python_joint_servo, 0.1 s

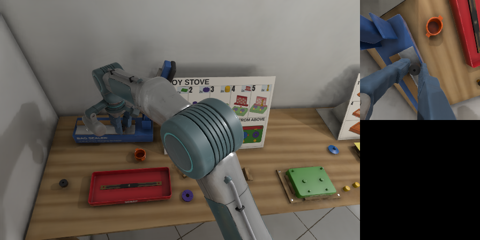R joints 1 41 74 0 64 -15, 687 -12 83, 1 1 -100, -23 97 0, 24. Torso joints 56. Base. Camera 219 172 752, 43 -46 -78, -65 -76 9
arm.servo_j([0.021, 0.721, 1.299, 0.007, 1.111, -0.258])
arm.gripper.move(0.024)
torso.move(0.056)
base.move(0.000, 0.000, 0.000)

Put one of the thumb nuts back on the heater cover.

arm.servo_j([0.022, 0.735, 1.276, 0.008, 1.119, 0.142])
arm.gripper.move(0.014)
